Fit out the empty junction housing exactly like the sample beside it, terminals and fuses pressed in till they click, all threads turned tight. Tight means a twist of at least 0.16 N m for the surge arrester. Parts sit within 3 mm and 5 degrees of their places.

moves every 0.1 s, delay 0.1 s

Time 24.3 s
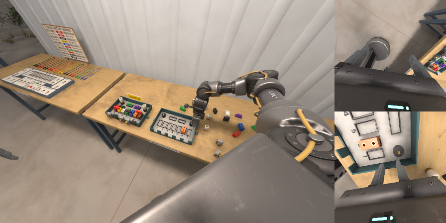C549 R554676373500600500531500595031e601574347 L374602268500600500506500600110e356517212 E472549

R555500515
R555500516500497500500
R555500516500497500500 L500500500
R555500517500496500500e514492492
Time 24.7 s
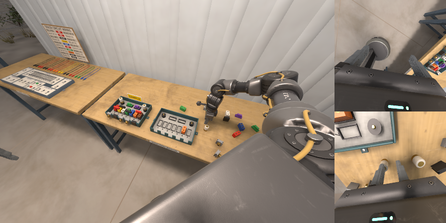C549 R575676379500600500527500596031e610572342 L374602268500600500506500600110e356517212 E472549

R554500516500497500500
R555499517501497500500
R554500516501497499500
R553500516500497499500
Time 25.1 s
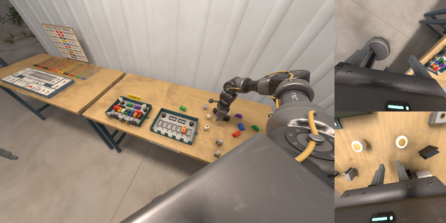C549 R597676386499600500522500597031e614570339 L374602268500600500506500600110e356516212 E472549

R548501514500497500500
R537504511500498500500
R524507507
R512506504
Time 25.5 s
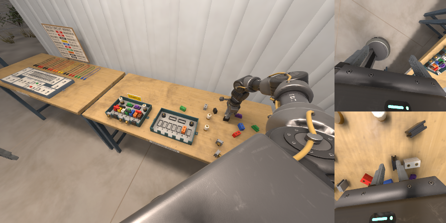C549 R614677391499600500519500598031e612573340 L374602268500600500506500600110e356516212 E472549

R505504502
hold
hold
hold
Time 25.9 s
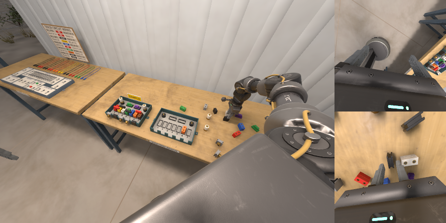C549 R616679392500600500519500598031e611574341 L374602268500600500506500600110e356516212 E472549

R501505500500501500500
R500510500500503500500
R500516500500505499500
R499519501500506499500
